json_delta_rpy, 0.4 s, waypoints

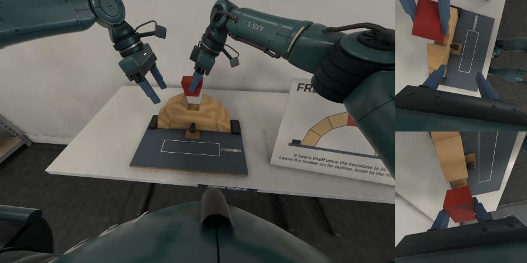R 580 70 205, -1 42 -91, -100 -2 0, 49. L 491 164 221, 2 -36 -93, -100 -2 -1, 72. Base. Camera 110 8 452, 69 6 -72, 9 -100 0

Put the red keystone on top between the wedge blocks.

{"right": {"position": {"x": 0.9, "y": -0.7, "z": -11.1}, "rotation": {"roll": 0.2, "pitch": -0.2, "yaw": -0.1}, "grip": 0.36}, "left": {"position": {"x": -27.8, "y": 2.7, "z": 28.7}, "rotation": {"roll": 1.0, "pitch": 0.0, "yaw": -0.4}}, "base": {"forward": 0.2, "left": 0.1, "turn_left": 0.0}}
